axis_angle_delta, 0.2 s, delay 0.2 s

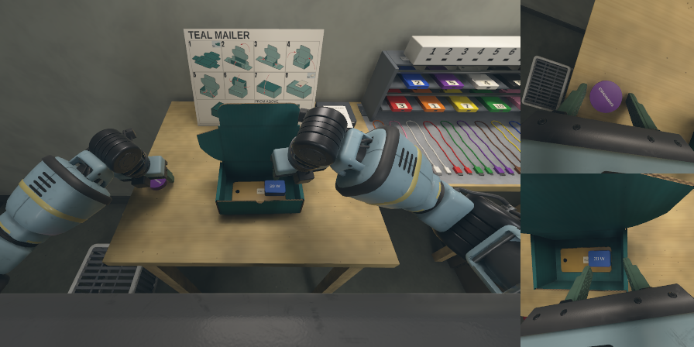R 490 -70 950, 38 11 -92, 21 -98 -3, 56. L 542 304 855, 35 4 -94, 10 -99 0, 71. Base. Head 0 52. Camera 148 1 1381, 62 0 -78, 0 -100 0

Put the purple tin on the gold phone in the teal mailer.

right position: 1.0 -7.0 4.3; rotation: 0.15 -0.15 0.98 37.5; gripper: 3.6
left position: -0.2 0.0 1.0; rotation: 0.75 -0.37 -0.55 0.3; gripper: 4.3
base: 0.0 0.0 0.0
head: 0.2 0.0
